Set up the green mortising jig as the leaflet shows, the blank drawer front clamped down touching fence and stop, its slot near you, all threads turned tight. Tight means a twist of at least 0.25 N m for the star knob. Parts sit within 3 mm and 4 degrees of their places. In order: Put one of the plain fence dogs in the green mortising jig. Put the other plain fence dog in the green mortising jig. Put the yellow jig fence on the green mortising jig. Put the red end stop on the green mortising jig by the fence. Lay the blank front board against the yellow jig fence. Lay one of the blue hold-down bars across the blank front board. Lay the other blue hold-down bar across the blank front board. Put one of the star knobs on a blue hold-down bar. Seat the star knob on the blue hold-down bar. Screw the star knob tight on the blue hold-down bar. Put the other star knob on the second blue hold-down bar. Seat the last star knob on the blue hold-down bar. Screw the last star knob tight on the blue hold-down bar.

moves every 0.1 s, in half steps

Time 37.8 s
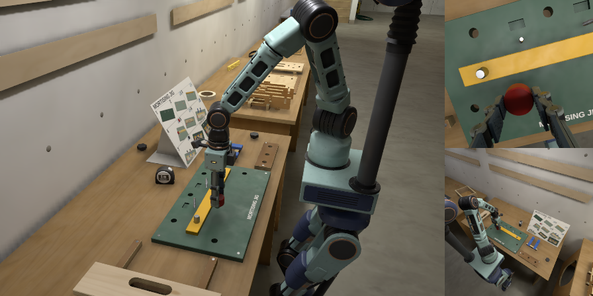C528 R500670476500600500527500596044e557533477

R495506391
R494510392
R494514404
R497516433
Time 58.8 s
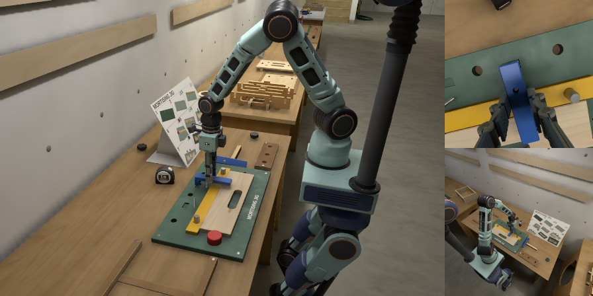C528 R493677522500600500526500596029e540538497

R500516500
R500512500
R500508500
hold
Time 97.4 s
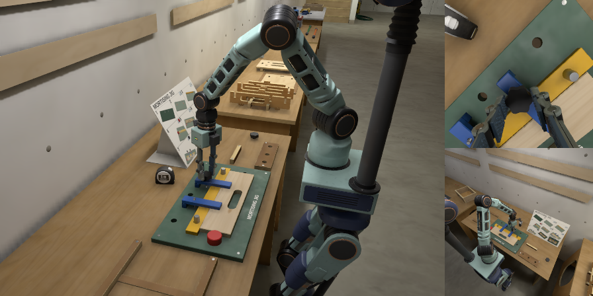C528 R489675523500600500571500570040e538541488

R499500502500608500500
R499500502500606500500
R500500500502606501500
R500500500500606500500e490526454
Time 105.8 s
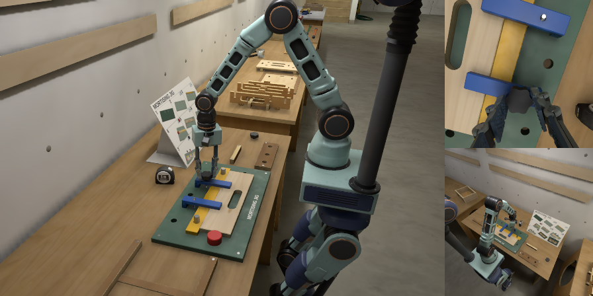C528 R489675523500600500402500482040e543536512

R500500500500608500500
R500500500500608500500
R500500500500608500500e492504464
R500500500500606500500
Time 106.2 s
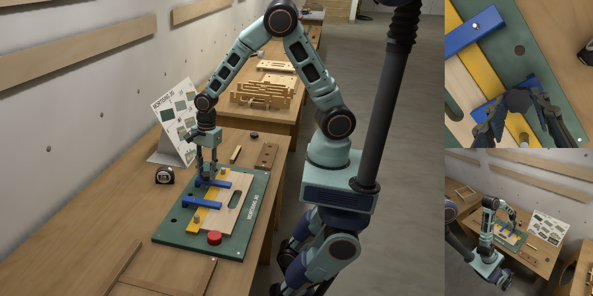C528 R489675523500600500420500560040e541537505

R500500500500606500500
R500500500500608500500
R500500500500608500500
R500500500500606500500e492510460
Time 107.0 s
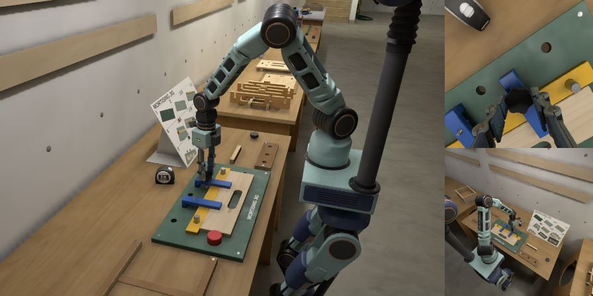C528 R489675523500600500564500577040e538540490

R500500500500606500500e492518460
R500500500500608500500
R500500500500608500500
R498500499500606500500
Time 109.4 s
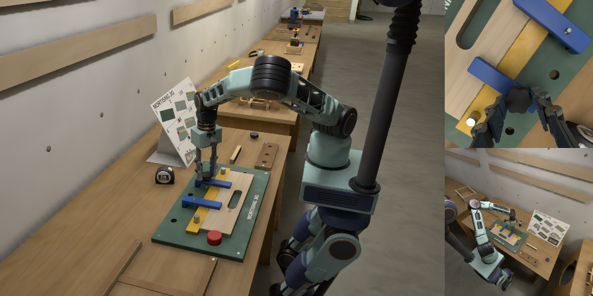C528 R489675523500600500418500442047e531565457

hold
R502500501
hold
R502500501500484500500e498500499
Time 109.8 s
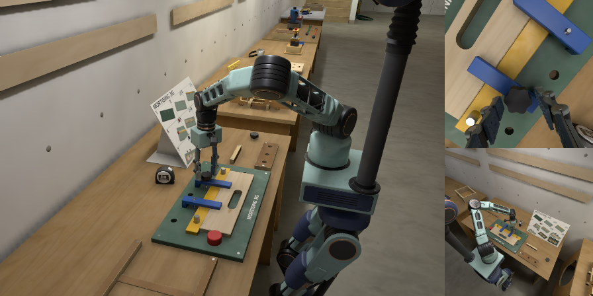C528 R489675523500600500419500442054e531565457

R500500500500458500500
R500500500500432500500
R500500500500410500500
R502500501500398500500e508470527
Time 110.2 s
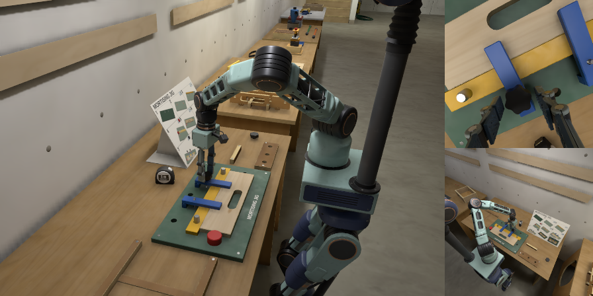C528 R489675523500600500464500407054e531561460

R500500500500394500500
R500500500500392500500
R500500500500394500500
R500500500502396501500
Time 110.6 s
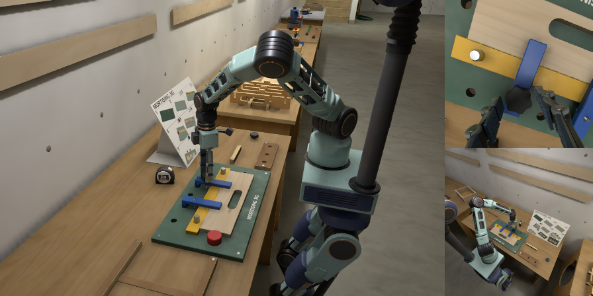C528 R489675523500600500543500410054e533554468

R500500500502394501500e508472532
R502500501500394500500
R500500500501394498500
R500498500500392500500
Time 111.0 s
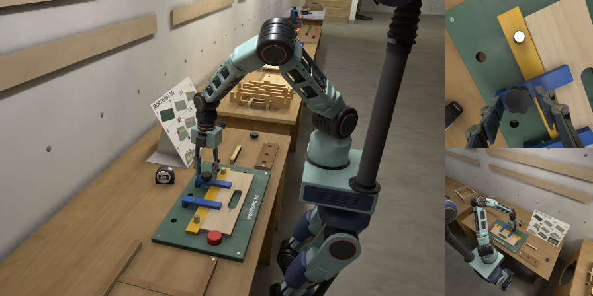C528 R489675523500600500595500468054e535547476

R500498500500392500500
R499500502500394500500e508482536
R500500500500392500500
R500500500501392498500
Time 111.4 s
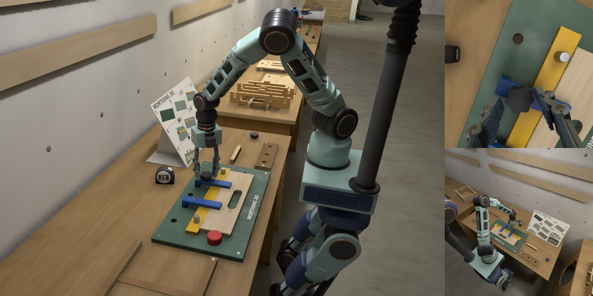C528 R489675523500600500588500548054e537543485

R500500500500394500500
R500500500500394500500
R502500501500394500500
R500500500500394500500e504490531
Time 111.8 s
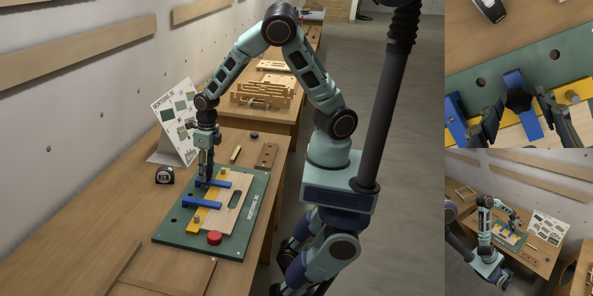C528 R489675523500600500536500593054e539539494

R500500500500394500500
R501500498501392498500
R500500500500394500500
R500500500500394500500
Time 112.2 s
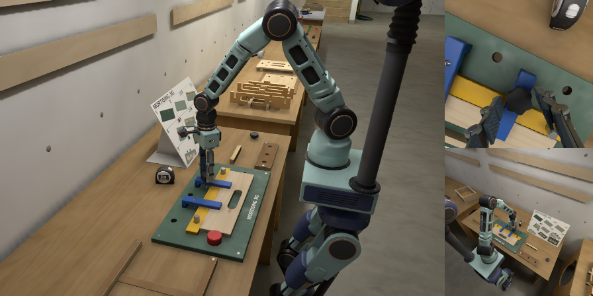C528 R489675523499600500449500586054e540537501

R502500501500394500500
R500500500500392500500e506498528
R500500500500392500500
R500500500500394500500
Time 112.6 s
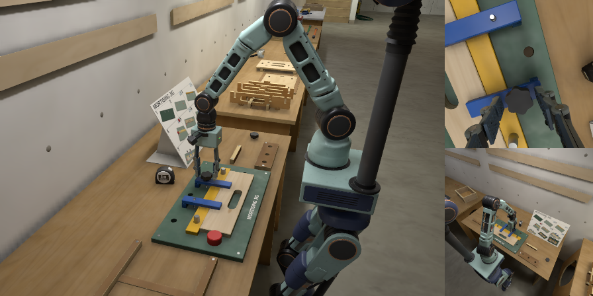C528 R489675523500600500405500531054e542537507

R500500500500394500500
R500500500500392500500
R500500500500394500500
R500500500500406500500
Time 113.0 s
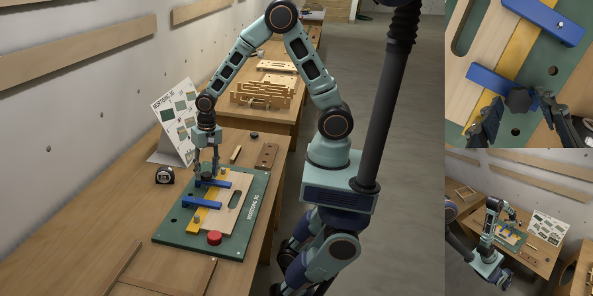C528 R489675523500600500412500453054e543536515

R500500500500430500500e501500514
R500500500500456500500
R500502500500482500500
R500502500500496500500
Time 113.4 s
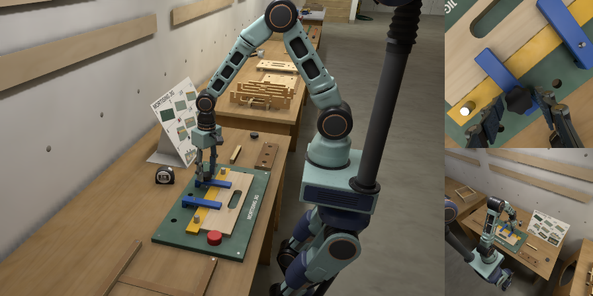C528 R489675523500600500434500424054e543536517

R500500500
hold
R500500500500500500460
R500500500500500500460
R500500500500500500460
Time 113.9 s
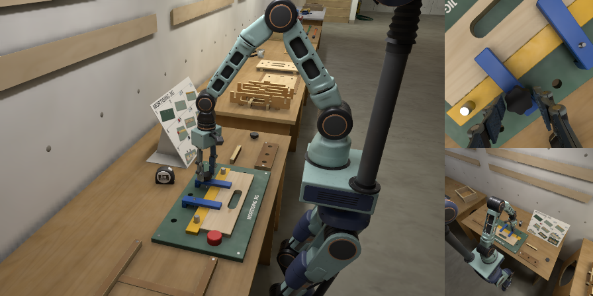C528 R489675523499600500435500424044e543536517

R500500500500500500460
R500500500500500500490
R500500500500500500490
R500500500500516500490
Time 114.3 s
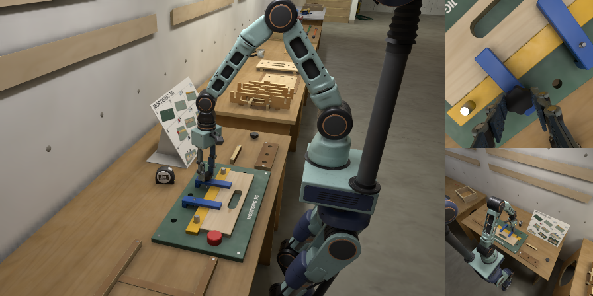C528 R489675523500600500435500424040e543536517

R500500500500542500500
R500500500500570500500
R500500500500592500500
R500500500500604500500
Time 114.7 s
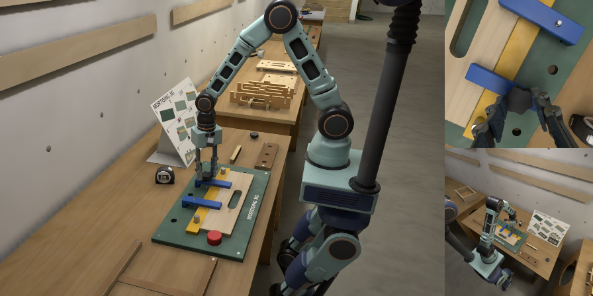C528 R489675523500600500407500464040e542536513

R500500500500606500500
R500500500500608500500e495502463
R500500500500606500500
R500500500500606500500
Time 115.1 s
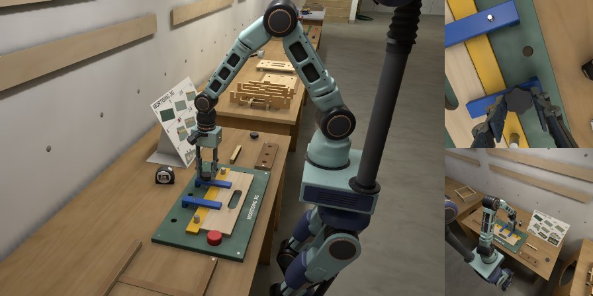C528 R489675523500600500409500542040e541537506

R500500500500606500500
R500500500500608500500
R500500500500608500500e493506462
R500500500500608500500
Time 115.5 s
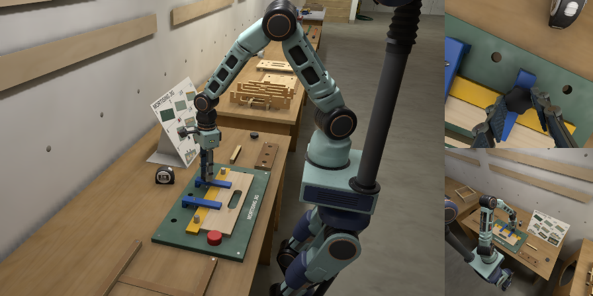C528 R489675523500600500468500595040e540538499

R500500500500606500500
R500500500500606500500
R500500500500606500500
R500500500500606500500e492514460
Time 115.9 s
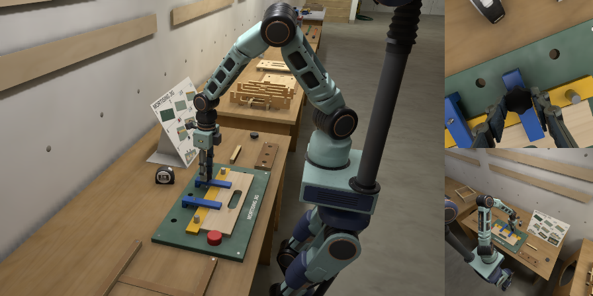C528 R489675523500600500547500589040e538540492

R500500500500608500500
R500500500500606500500
R500500500500608500500
R500500500500608500500e491520457
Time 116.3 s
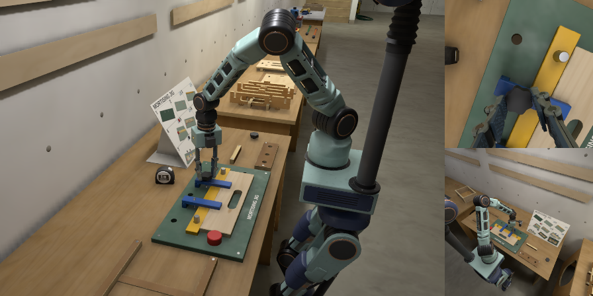C528 R489675523500600500593500537040e536543484

R500500500500608500500
R498500499502606501500
R498500499502608501500
R498498499500604500500e491530457
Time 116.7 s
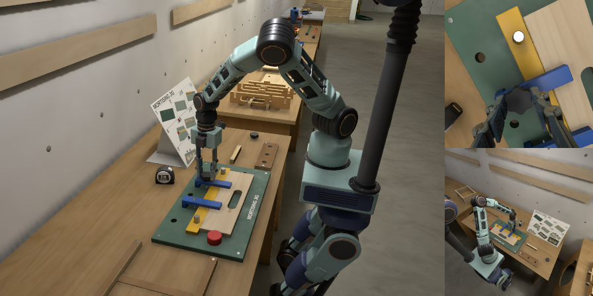C528 R489676523500600500591500458040e534548475

R498498499500606500500
R498498499500608500500
R498498499500608500500
R498498499500608500500e491534461
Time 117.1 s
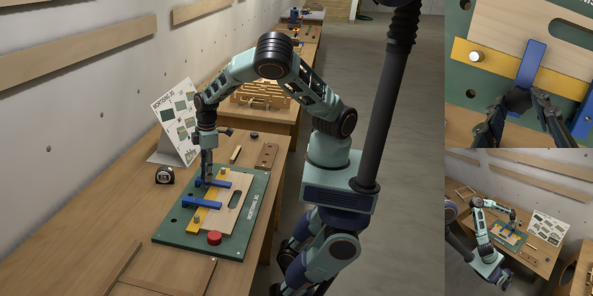C528 R489676523500600500532500405040e533555466

R498498499500608500500
R498498499500606500500
R498498499500606500500
R498498499500594500500e494532472
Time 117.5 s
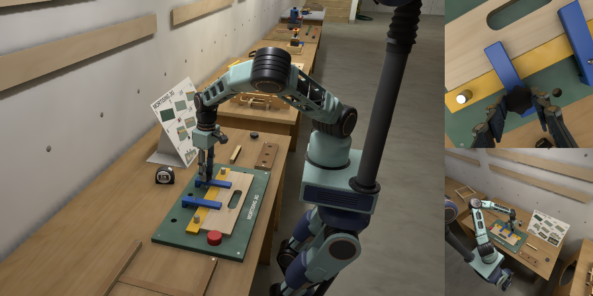C528 R489676523500600500454500411040e531562460

R498498499502572501500
R498498499502544501500
R498498499500522500500
hold
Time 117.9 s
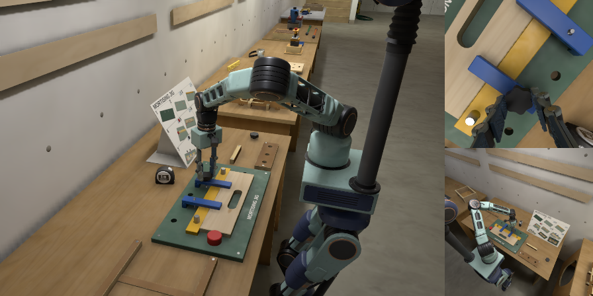C528 R489676523500600500419500441041e530566457

hold
R498498499500502500513
hold
hold
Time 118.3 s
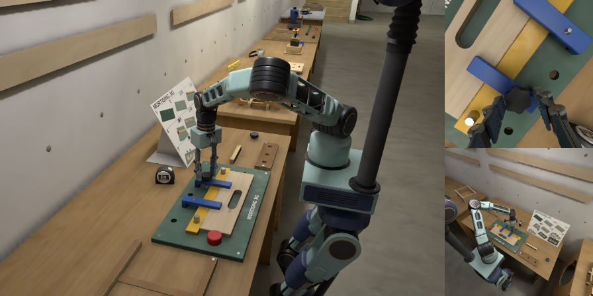C528 R489675523500600500419500441049e530566456

hold
R502498501
R502486501
R502472501500500500510
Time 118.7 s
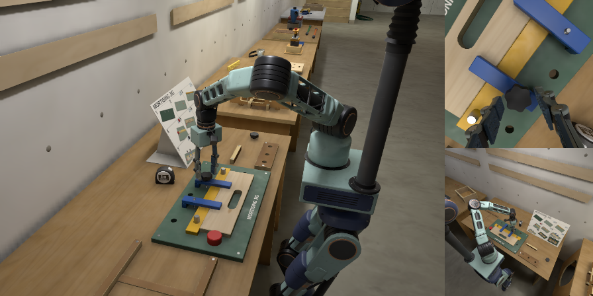C528 R489673523500600500419500442054e531565457

R504456505500494500500
R508446515500486500500
R518458539500466500500e508468527
R529478561500444500500e495466547
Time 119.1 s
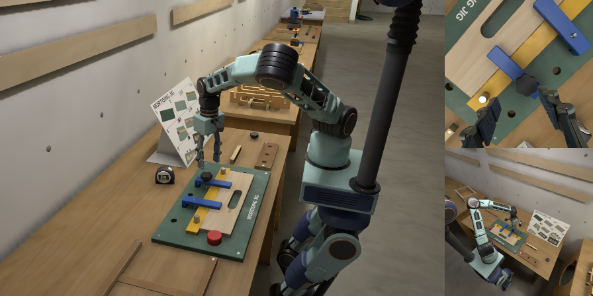C528 R492664529499600500431500427064e534559459

R537494581500428500500
R543500591501418498500
R547504595501412498500
R547504595500410500500
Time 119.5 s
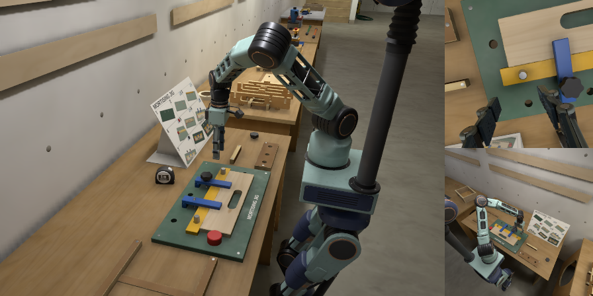C528 R501664549500600499487499401064e531550477

R545502594500412500500
R545502594503412499500e498480589
R545504594503410499500e501486589
R543504593500412500500e506488591
